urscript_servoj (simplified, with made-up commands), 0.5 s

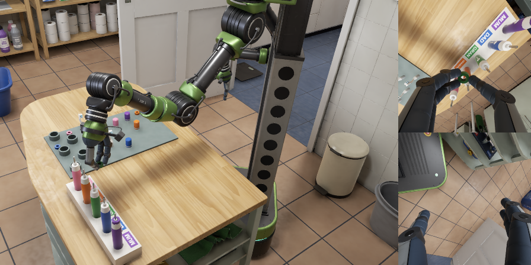R joints 0 -48 138 0 -109 0, 185 -219 760, 37 0 -93, 93 0 37, 126, tips 0 -75 146, 12 74 147, -12 74 147. L joints 51 44 86 -18 -94 -158, 458 733 1029, 0 -1 -100, 17 98 -1, 13, tips 0 16 145, 12 -15 147, -12 -14 146. Torso joints 566. Base. Camera 103 1579 1806, 6 -80 -59, -99 -12 6
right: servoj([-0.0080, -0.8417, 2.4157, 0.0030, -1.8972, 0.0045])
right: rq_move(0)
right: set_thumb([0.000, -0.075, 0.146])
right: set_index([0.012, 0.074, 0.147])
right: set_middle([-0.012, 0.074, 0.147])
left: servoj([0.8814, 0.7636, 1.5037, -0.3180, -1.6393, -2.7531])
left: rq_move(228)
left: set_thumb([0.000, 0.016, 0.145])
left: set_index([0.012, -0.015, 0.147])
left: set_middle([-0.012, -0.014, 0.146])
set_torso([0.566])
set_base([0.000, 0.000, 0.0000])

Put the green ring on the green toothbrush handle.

right: servoj([-0.0035, -0.8414, 2.4152, 0.0018, -1.8973, 0.0000])
left: servoj([0.9320, 0.8694, 1.2668, -0.3067, -1.4985, -2.7274])
left: rq_move(255)
left: set_thumb([0.000, 0.010, 0.143])
left: set_index([0.012, -0.010, 0.146])
left: set_middle([-0.012, -0.010, 0.146])
set_base([0.000, 0.000, -0.0002])
